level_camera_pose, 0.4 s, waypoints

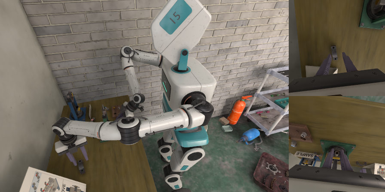R -212 749 665, -65 74 -16, 25 1 -97, 25. L -350 731 409, 3 100 -3, 88 -1 48, 46. Base. Camera 1648, -1 61 80, 100 2 0
R447687416435574484525501403025 L412683352503600497588499548046 B500500500

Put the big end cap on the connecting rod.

R447687416435575484525501403025 L410692351502600497587500549046
